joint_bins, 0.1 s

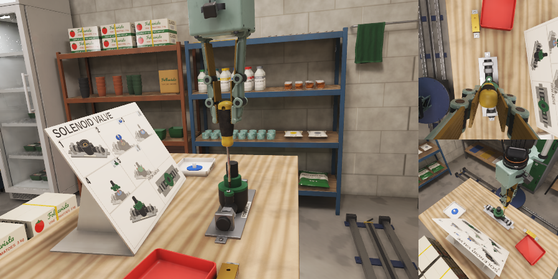R joints -24 27 108 0 46 -54, 668 291 262, 0 0 -100, 98 -21 0, 31. Torso joints 162. Camera 520 949 362, 27 -93 -23, -96 -27 -6

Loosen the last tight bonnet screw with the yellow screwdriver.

128 128 128 128 128 160 32 128
